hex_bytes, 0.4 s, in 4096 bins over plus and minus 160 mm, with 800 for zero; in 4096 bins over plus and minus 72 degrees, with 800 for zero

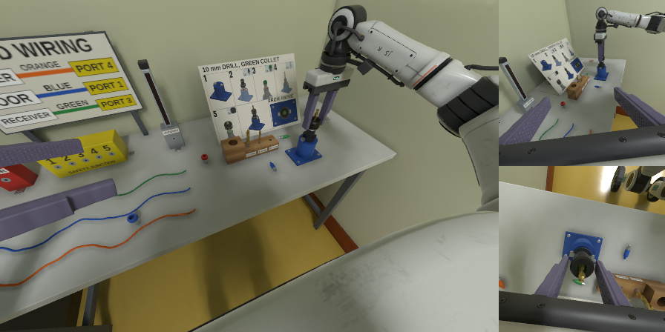R 219 321 490, 0 100 0, -90 0 -44, 54. L -242 182 165, 60 35 72, 77 -2 -63, 128. Camera 472, 0 74 67, 100 0 0

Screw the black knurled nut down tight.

8008008008008007FCBE9800800800800800800000
